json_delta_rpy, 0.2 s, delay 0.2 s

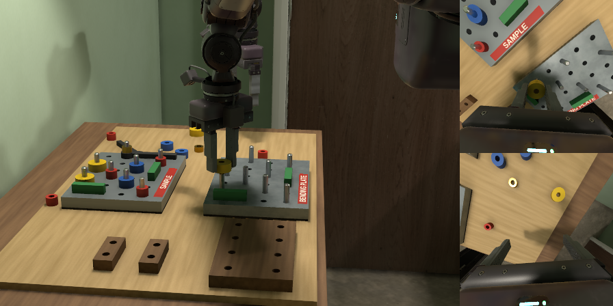R 444 -334 119, 0 0 -100, 50 -87 0, 110. L 445 59 91, 0 0 -100, -70 -71 0, 34. Base. Camera 297 1242 523, 11 -94 -33, -99 -11 0

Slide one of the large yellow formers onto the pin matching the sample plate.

{"right": {"position": {"x": -0.2, "y": -0.3, "z": -0.1}}, "left": {"position": {"x": -0.2, "y": -0.1, "z": -3.6}, "grip": 0.00}}
